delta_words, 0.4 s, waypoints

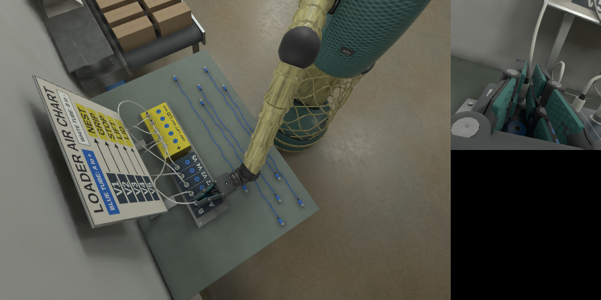R -64 898 121, -86 -2 -51, -51 -1 86, 12. Base. Camera 1809, 4 94 34, 100 -4 0

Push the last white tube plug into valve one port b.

R down 1 tipright 1 close 12
